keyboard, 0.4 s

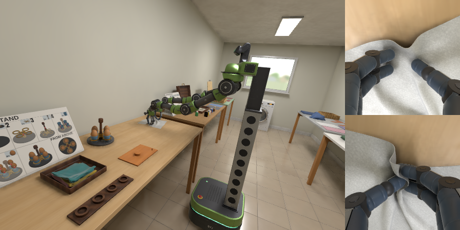R -111 546 1782, -1 100 0, 100 1 -6, 0, tips 0 -5 141, 12 7 144, -12 8 145. L -173 543 1597, 0 100 0, -69 0 72, 22, tips 0 21 146, 12 -18 147, -12 -19 147. Base. Camera 1381, 3 26 97, 99 -11 0

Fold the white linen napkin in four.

L> a3 r6 s3 z12 thumb 0 4 0 index 0 -5 0 middle 0 -5 0
